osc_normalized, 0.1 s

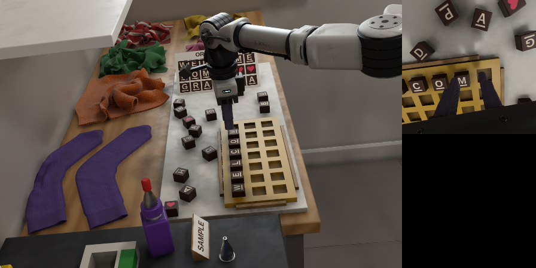R 717 164 64, 0 0 -100, 31 -95 0, 32. Camera 485 1137 671, 25 -81 -54, -97 -22 -12

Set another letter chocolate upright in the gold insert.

[0.110, -0.094, 0.000, 0.000, -0.002, 0.209, 0.40]
